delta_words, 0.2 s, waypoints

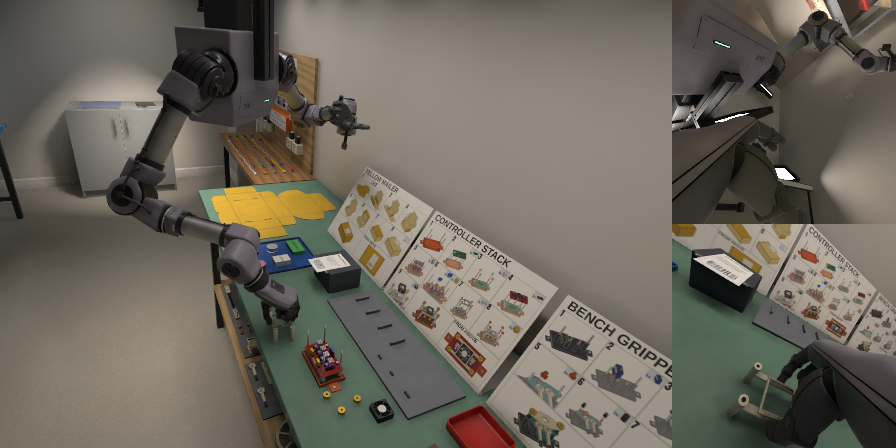R -92 689 813, 2 100 1, 99 -2 13, 29, tips 13 14 124, 23 74 125, 5 43 68, -11 40 60, -27 38 55. L 70 250 1257, 50 -18 -85, 83 39 40, 96, tips 15 12 123, 26 -105 124, 5 -106 125, -16 -106 122, -40 -102 103. Base. Camera 727, 3 44 90, 100 -7 0

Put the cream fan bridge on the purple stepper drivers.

R up 33 ccw 1 close 15t503521496i498480495m500500497r500501497l500501498 Lt500500500i500500500m500500500 B500500500
